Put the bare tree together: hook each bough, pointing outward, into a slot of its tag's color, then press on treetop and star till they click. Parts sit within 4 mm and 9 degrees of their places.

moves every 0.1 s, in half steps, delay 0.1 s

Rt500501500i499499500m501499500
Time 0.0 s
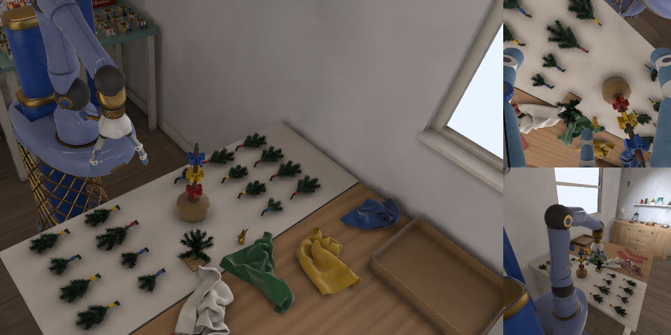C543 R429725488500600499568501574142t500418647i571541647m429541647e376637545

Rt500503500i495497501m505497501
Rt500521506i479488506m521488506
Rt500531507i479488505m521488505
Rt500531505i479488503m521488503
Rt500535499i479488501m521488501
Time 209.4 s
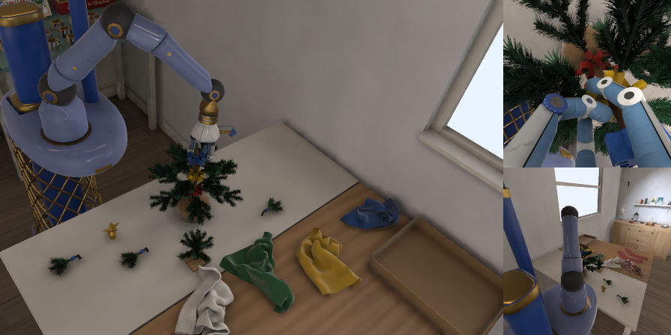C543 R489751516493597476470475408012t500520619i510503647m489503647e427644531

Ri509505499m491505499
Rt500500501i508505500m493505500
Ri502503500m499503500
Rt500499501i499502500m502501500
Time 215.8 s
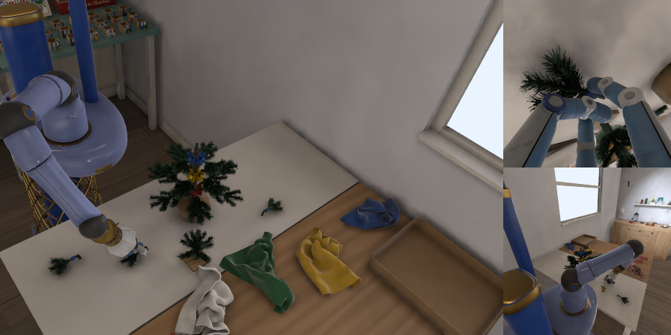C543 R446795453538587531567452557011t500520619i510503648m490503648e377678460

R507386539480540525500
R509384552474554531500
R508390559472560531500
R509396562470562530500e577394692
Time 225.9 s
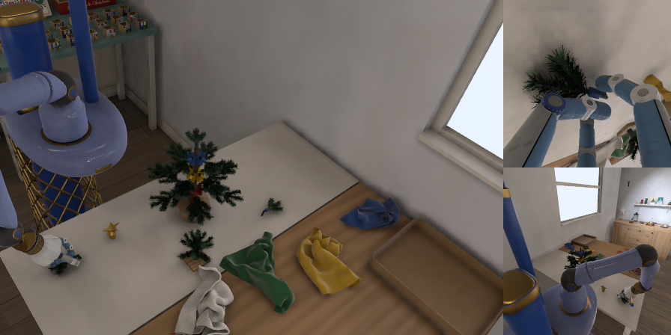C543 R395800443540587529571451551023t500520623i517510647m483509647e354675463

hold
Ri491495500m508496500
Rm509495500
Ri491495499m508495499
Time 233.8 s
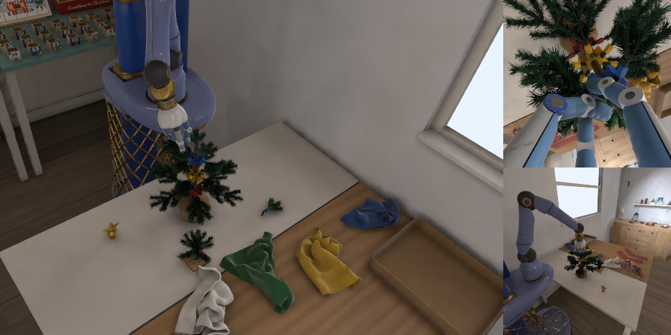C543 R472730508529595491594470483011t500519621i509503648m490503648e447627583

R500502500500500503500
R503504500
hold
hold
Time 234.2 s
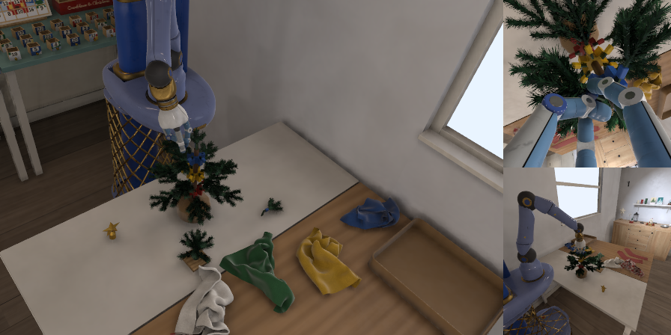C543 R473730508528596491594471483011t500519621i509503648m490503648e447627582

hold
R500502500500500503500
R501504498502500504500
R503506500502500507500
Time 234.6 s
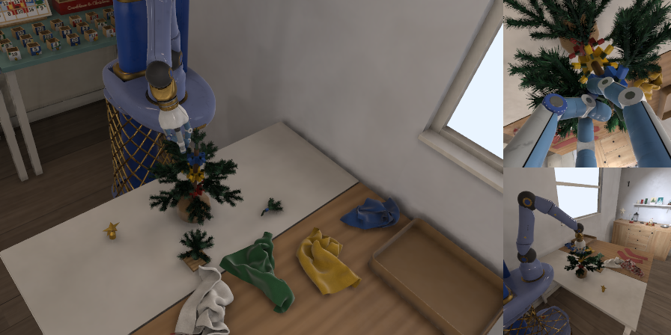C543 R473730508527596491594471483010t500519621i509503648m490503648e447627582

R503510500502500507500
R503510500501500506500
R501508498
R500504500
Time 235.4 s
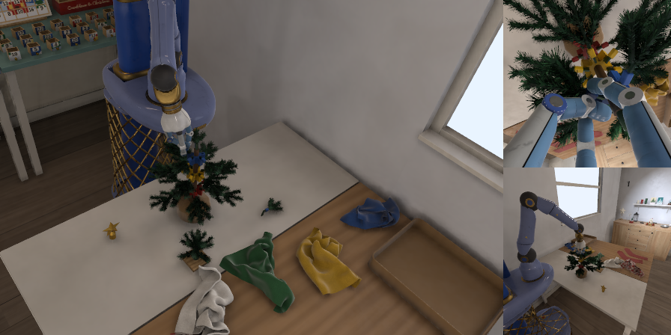C543 R473733508523597492595476482011t500519621i509503648m490503648e448627580

Rm491505499
Rt500500501i507505500m493504500
Rt500500502i502502500m499502500
Rt500500503i499501501m502501500
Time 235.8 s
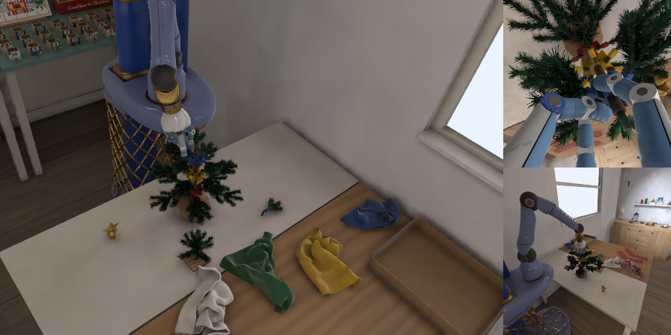C543 R473733508523597492595476482024t500520620i518508646m481508647e448627580

Ri498500500
hold
hold
R493488502499500486500
R483474504496502473500
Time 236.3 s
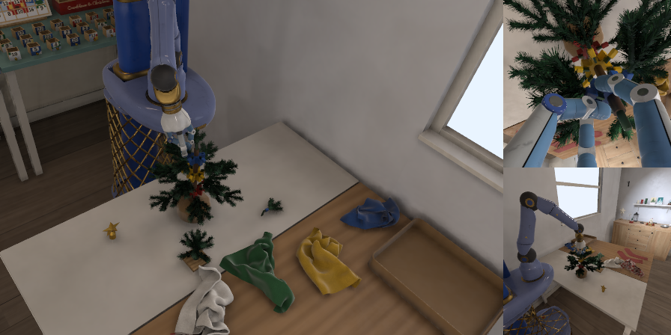C543 R473733508523597492595476482023t500519623i517509647m483509647e448627580

R468454504496502476500
R462442502500502487500
R479444493513510497500
R511456486525524505500t500499500
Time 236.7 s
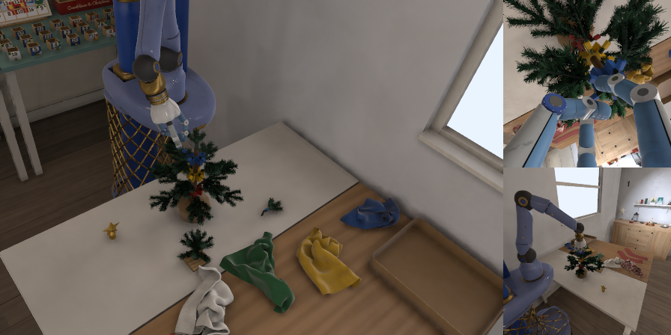C543 R468724509537593490591462482023t500520623i517509647m483509647e445626586

R558468480531544513500
R596480481532564521500
R621502489524576525500
R630524496514582527500
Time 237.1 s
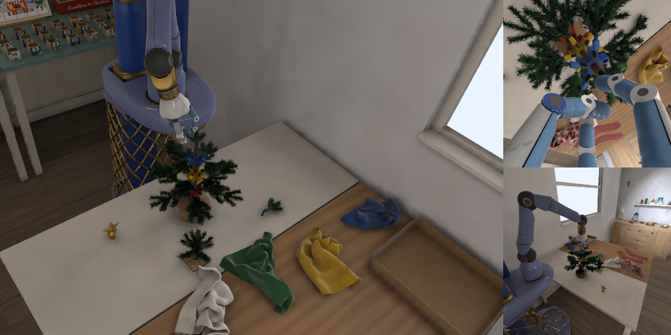C543 R478717506527596499582476449022t500519623i517509647m483509647e448627581

R627542509501582524500
R624558517491582524500
R616570520483578520500
R612580518480574515500
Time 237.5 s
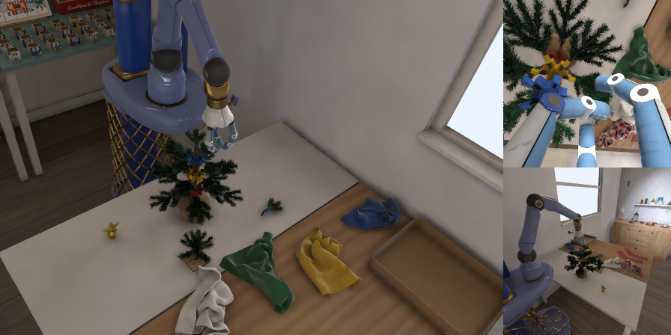C543 R507727507504599491536490407022t500519623i517509647m483509647e465632573

R605590514477570512500
R596598512478566511500
R588608510477562509500
R579614508476558506500
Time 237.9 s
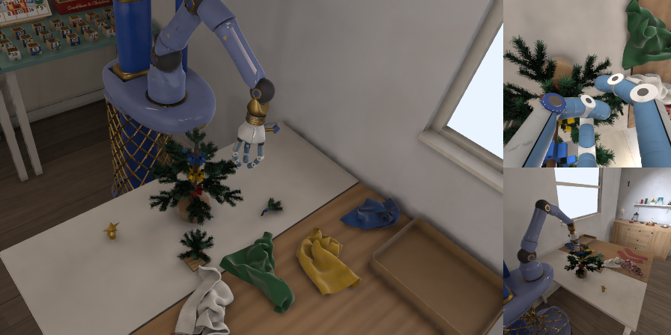C543 R528746509486597479488477403022t500519623i517509647m483509647e489644568

R570618509473556504500
R565622509475554502500e609608507
R559620510475550502500e596616509
R552614506476546501500
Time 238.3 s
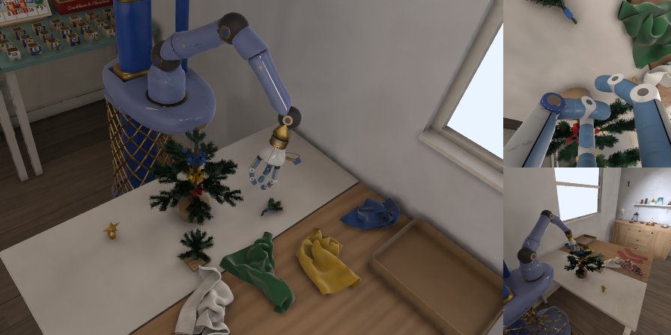C543 R542767510474592472457463418022t500519623i517509647m483509647e507660568

R540592508479536501500
R526562503484524500500
R512532502491512498500
hold
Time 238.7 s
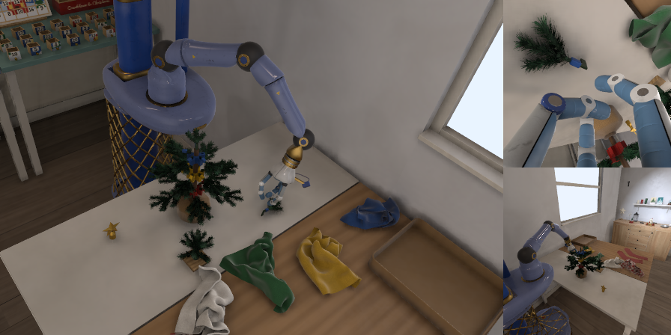C543 R551786512464587467438452438022t500519623i517509647m483509647e521682570

hold
hold
R503522500
R507544501500498500500
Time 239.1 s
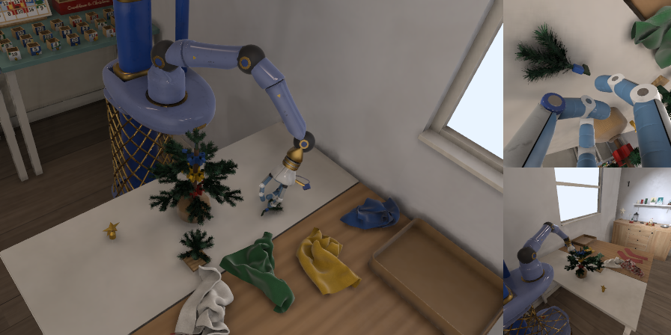C543 R551788512464587467436451440022t500519623i517509647m483509647e521683571

R507554501
R502546501
R499528502500500500500
R500510500
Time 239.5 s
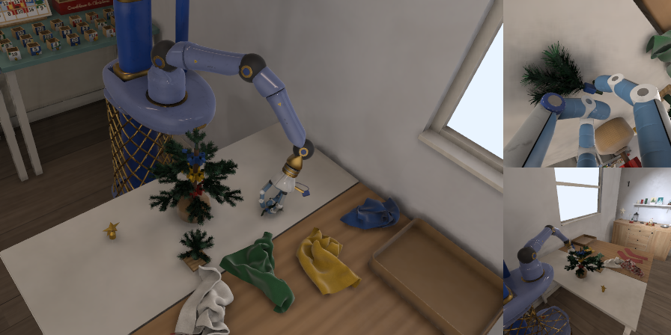C543 R552797512464587466437451440022t500519623i517509647m483509647e523692570

hold
hold
Ri492496500m508496500
Ri491495500m510495499
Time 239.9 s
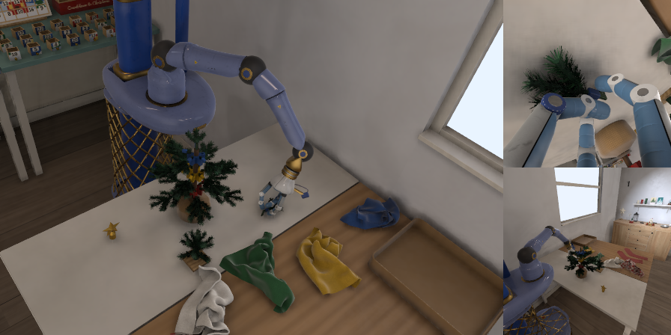C543 R552799512464587466437451440020t500519623i516508647m484508647e524693570

Ri491496500
hold
Ri492496498m508496498
Ri488495496m512495497
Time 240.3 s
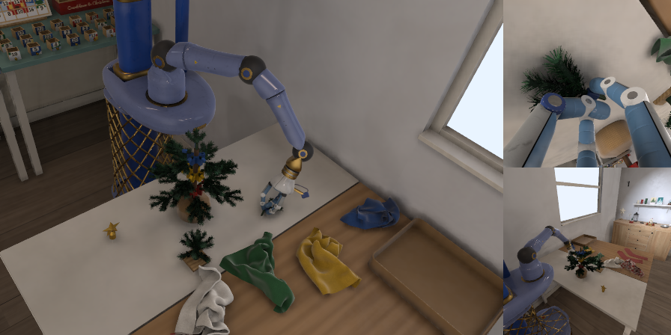C543 R552799512464587466437451440013t500519623i511505648m489505648e524693570

Rt500501498i486494494m514495495
Rt500501497i484494491m517494492
Ri483495491m519495490
Ri483497491m518497490
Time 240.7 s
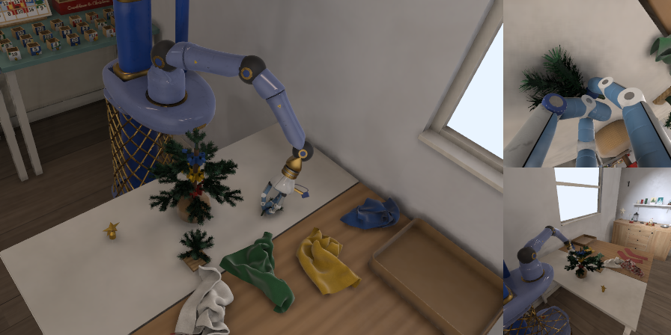C543 R552798512464587466437451440011t500520621i510504648m490504649e523693570

hold
hold
R500480500
R497452500
R484418500500502497500
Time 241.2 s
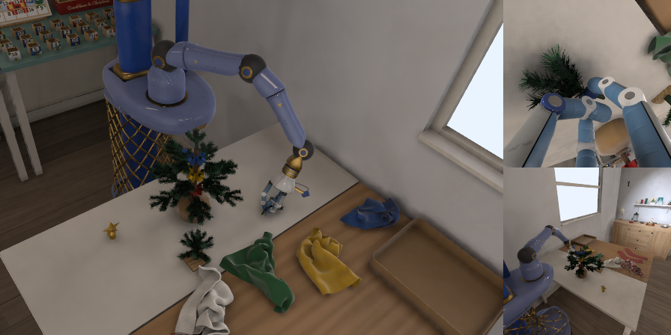C543 R552794512465587466437451440011t500520620i510503648m490504648e523689571

R470392501498504493500
R459378502499506492500e453382513
R449372502499508492500e439380511
R443372500500510490500
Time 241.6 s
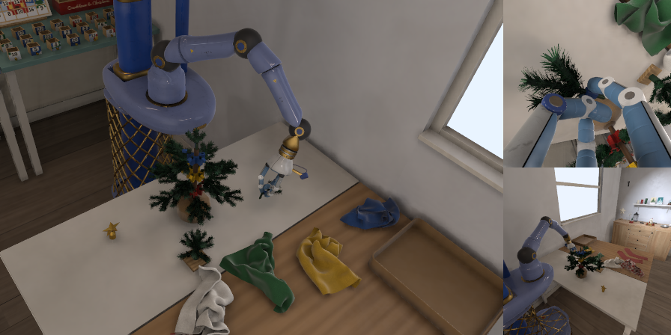C543 R546773512468589466433454442011t500520620i510503648m491504648e517671573

R441374503502512491500
R435378503505516491500
R431382502506516492500
R422386503509518495500
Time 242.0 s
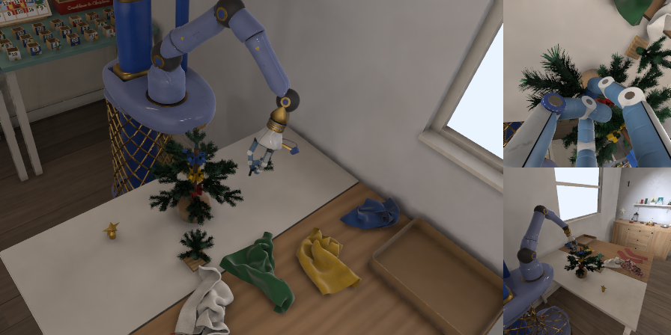C543 R533747513473591470424461448011t500520620i510503648m491504648e501648577

R417392504511520496500
R410400506512522495500
R404412503514522496500
R410442496511518499500
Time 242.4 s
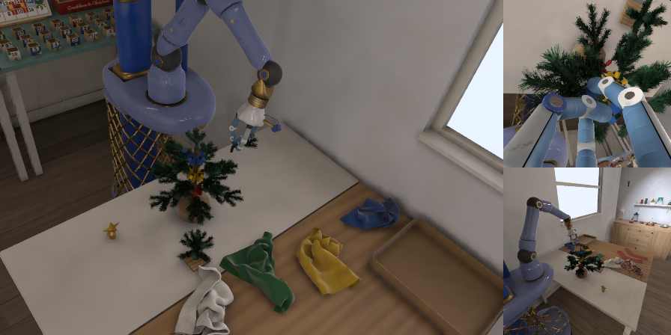C543 R512723515475595482415469457011t500520620i510503648m491504648e478632583

R422476490510512500500
R442508486
R459524487502504501500
R476520491
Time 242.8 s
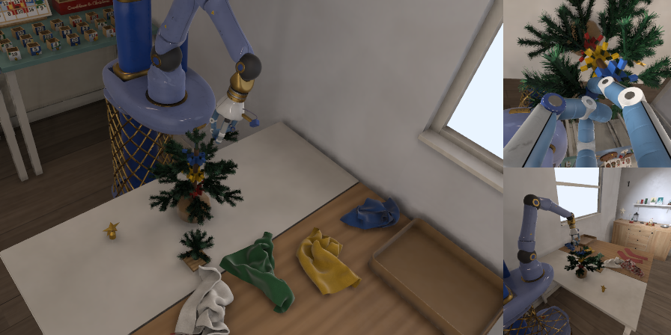C543 R500722513474596487413471461011t500520620i510503648m491504648e473630583

hold
hold
hold
R494508495502500501500
R488516490
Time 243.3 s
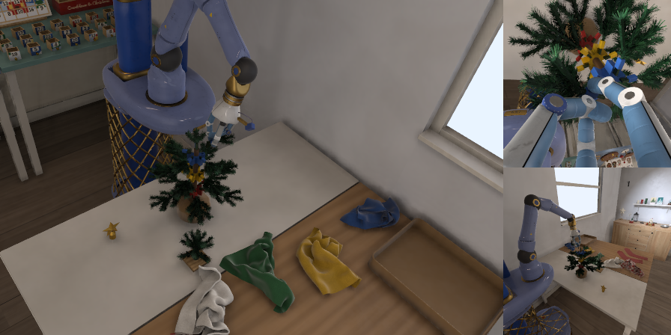C543 R498724512473596487413471461011t500520620i510503648m491504648e473631582

R486518491
R489514494
R494512498
R498510499
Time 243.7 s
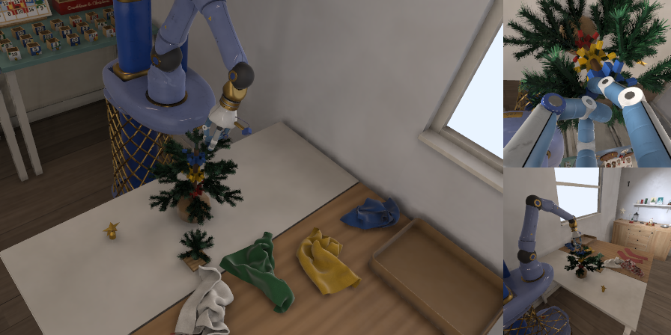C543 R495727510473595488413470461011t500520620i510503648m491504648e474631580

R498508499
R498506499500500497500
R500504500
hold
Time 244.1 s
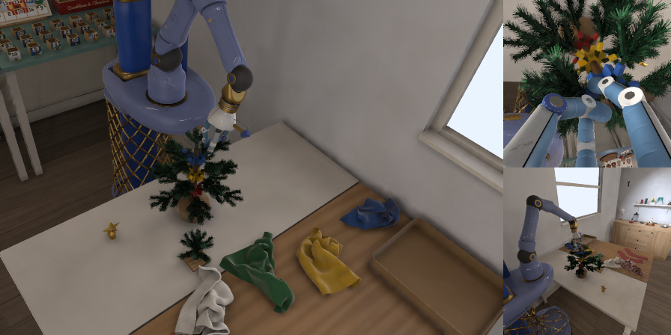C543 R495729510473596488413471461011t500520620i510503648m491504648e474632580

hold
hold
R496504499503500497500
R496508499502500494500
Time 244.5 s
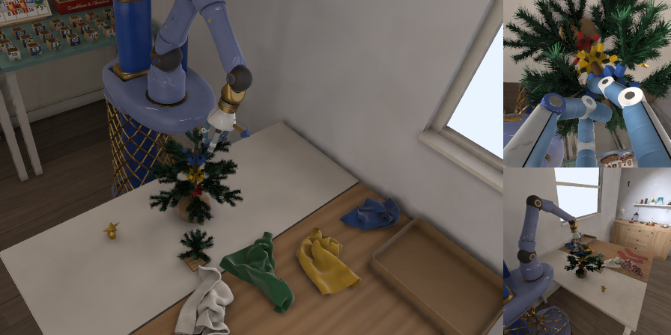C543 R495729510474596488412471461011t500520620i510503648m491504648e474632580

R496510499502500494500
R497510500502500494500
R498510499502500494500
R498508499
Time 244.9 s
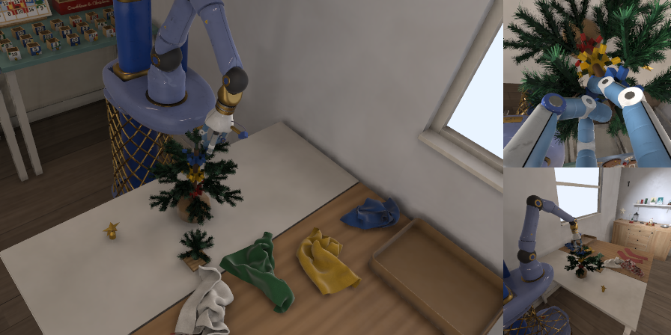C543 R494731510478597490411476461011t500520620i510503648m491504648e473632579

hold
hold
R500500500
hold
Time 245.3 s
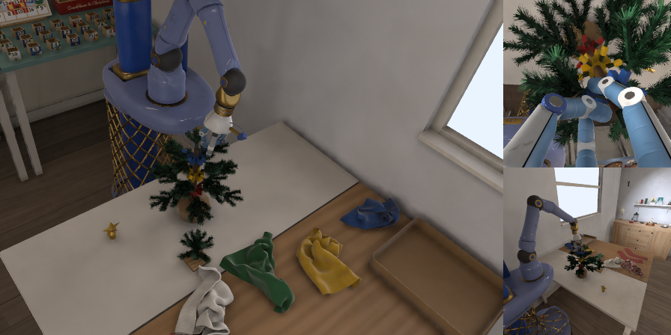C543 R494732510479597490411477461011t500520620i510503648m491504648e473632579

Ri506503500m492504500
Rt500500501i510505500m491505499
Rt500500502i509505499
Rt500500501i507505500m493505500
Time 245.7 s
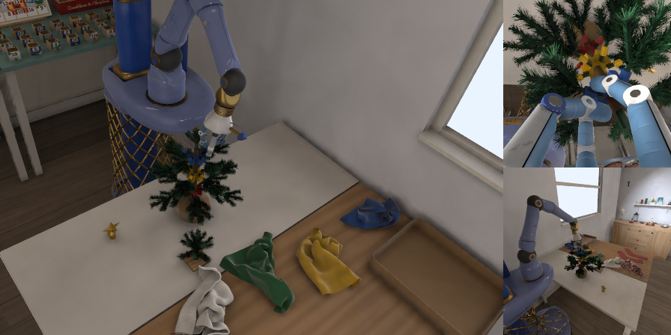C543 R494732510479597490411477461021t500520621i517507648m484507647e473632579

Rt500500498i501502500m498502500
Ri498501500m501501500
hold
Ri498500499
Rt500500501
hold
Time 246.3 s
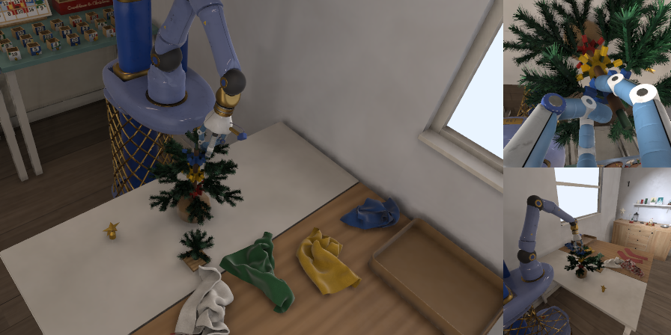C543 R494732510479597490411477461023t500520620i516509647m483509647e473632579

Rt500500502
hold
Rt500499502
R500498500500500503500t500481518i497499500m504498500
R504492501497500510500t500461525i502501500m499501500
R509484502493500515500t500462519i507504500m493504500
R512480507492500519500t500471509i509505500m491506499
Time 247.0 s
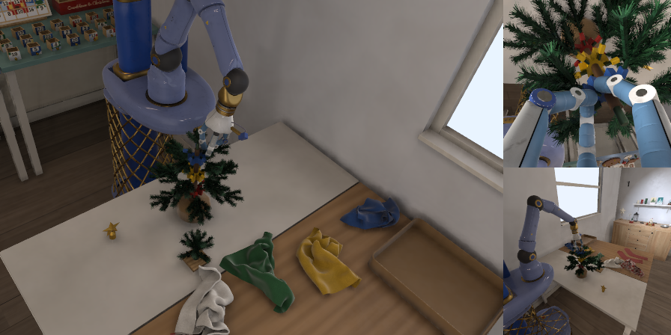C543 R494731510475596489412472461010t500499639i516509647m484509647e474632579

R515480507493500518500t500472506m493504500
R519476508495500512500t500476504
R522472508t500481502
R527468504502496501500t500487501
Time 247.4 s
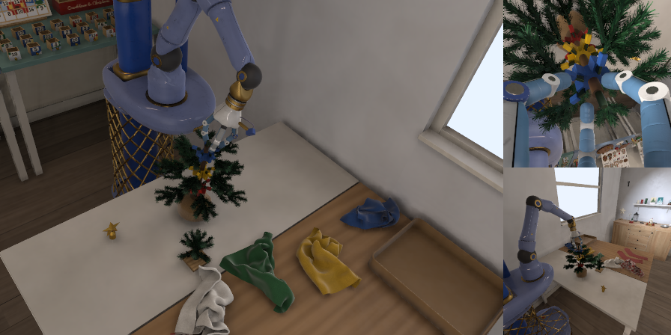C543 R498725512466593485415462462044t500466646i524514647m476514647e477632581

R534466497506488499500t500494501
R533474473511472499500t500498502
R530482445517454498500t500509501
R525494417521438497500t500511500
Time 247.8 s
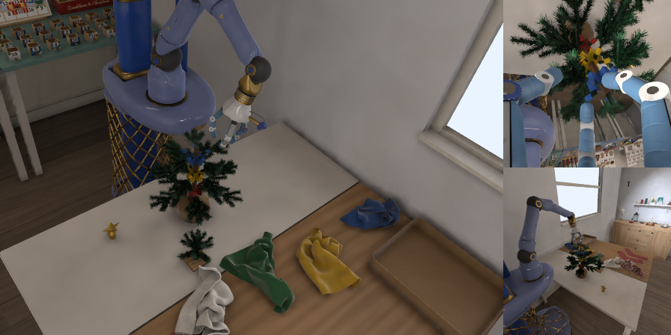C543 R505719506469594485424466444046t500463647i524514647m476514647e479634578

R518506400524426494500
R508514393524420494500
R502520390522418492500
R494526391519418493500
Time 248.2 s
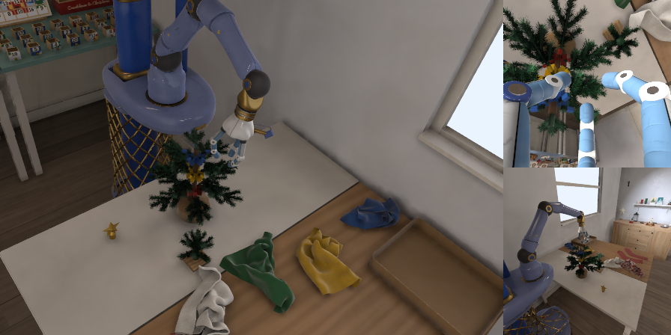C543 R508721485480597488466482408041t500471647i524514647m476514647e481643561

R487532393518418491500
R480540398515416489500
R472548402512416489500
R464556405512418489500
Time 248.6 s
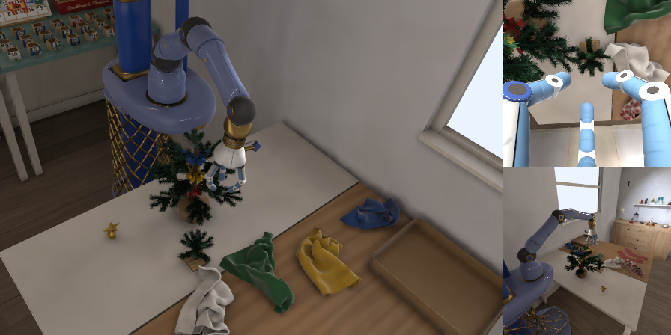C543 R505728466490599492517494402041t500471647i524514647m476514647e478654547

R459564414512420489500
R459570440510438490500
R460570467508460494500
R469558493504480498500
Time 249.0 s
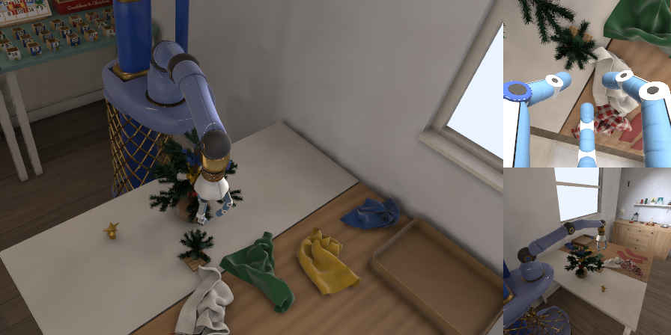C543 R496743451499600499564500423041t500471647i524514647m476514647e470678529

R478544508
R490522510
R496506505
hold
